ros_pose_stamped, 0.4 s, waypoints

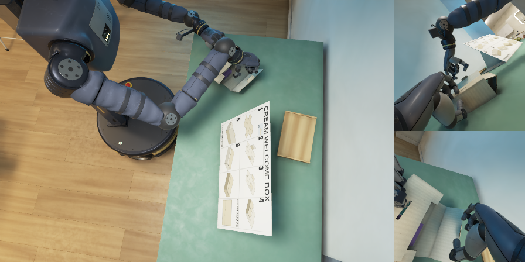R 617 -13 79, 7 -28 -96, 85 53 -9, 29, tips 16 16 107, 16 77 107, 6 43 74, -10 40 66, -22 39 60. L 517 92 34, 54 -53 -65, -47 46 -76, 7, tips 18 -32 105, 18 -64 107, 7 -44 67, -10 -41 60, -21 -41 54. Base. Camera 500 -581 1121, -7 28 -96, 100 5 -5
right_pose: {position: {x: 0.6170, y: -0.0126, z: 0.0794}, orientation: {x: 0.476, y: 0.868, z: -0.105, w: 0.099}}
right_gripper: {position: 0.0290}
right_thumb: {thumb_x: 0.0159, thumb_y: 0.0163, thumb_z: 0.1068}
right_index: {index_x: 0.0161, index_y: 0.0772, index_z: 0.1069}
right_middle: {middle_x: 0.0061, middle_y: 0.0435, middle_z: 0.0740}
right_ring: {ring_x: -0.0099, ring_y: 0.0402, ring_z: 0.0659}
right_little: {little_x: -0.0215, little_y: 0.0389, little_z: 0.0595}
left_pose: {position: {x: 0.5168, y: 0.0916, z: 0.0339}, orientation: {x: -0.352, y: 0.838, z: -0.385, w: 0.160}}
left_gripper: {position: 0.0068}
left_thumb: {thumb_x: 0.0177, thumb_y: -0.0319, thumb_z: 0.1054}
left_index: {index_x: 0.0179, index_y: -0.0637, index_z: 0.1071}
left_middle: {middle_x: 0.0065, middle_y: -0.0438, middle_z: 0.0674}
left_ring: {ring_x: -0.0096, ring_y: -0.0411, ring_z: 0.0602}
left_little: {little_x: -0.0213, little_y: -0.0406, little_z: 0.0542}
base: {forward: 0.0000, left: 0.0000, turn_left: 0.000}

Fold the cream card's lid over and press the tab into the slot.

right_pose: {position: {x: 0.6470, y: -0.0534, z: 0.0521}, orientation: {x: 0.372, y: 0.924, z: -0.060, w: 0.064}}
right_gripper: {position: 0.0281}
right_thumb: {thumb_x: 0.0158, thumb_y: 0.0164, thumb_z: 0.1067}
right_index: {index_x: 0.0161, index_y: 0.0772, index_z: 0.1079}
right_middle: {middle_x: 0.0061, middle_y: 0.0437, middle_z: 0.0731}
right_ring: {ring_x: -0.0100, ring_y: 0.0402, ring_z: 0.0652}
right_little: {little_x: -0.0213, little_y: 0.0389, little_z: 0.0596}
left_pose: {position: {x: 0.5174, y: 0.0922, z: 0.0296}, orientation: {x: -0.353, y: 0.839, z: -0.383, w: 0.160}}
left_gripper: {position: 0.0028}
left_thumb: {thumb_x: 0.0177, thumb_y: -0.0344, thumb_z: 0.1046}
left_index: {index_x: 0.0181, index_y: -0.0598, index_z: 0.1065}
left_middle: {middle_x: 0.0065, middle_y: -0.0438, middle_z: 0.0673}
left_ring: {ring_x: -0.0105, ring_y: -0.0421, ring_z: 0.0592}
left_little: {little_x: -0.0212, little_y: -0.0404, little_z: 0.0544}
base: {forward: 0.0001, left: 0.0000, turn_left: 0.000}
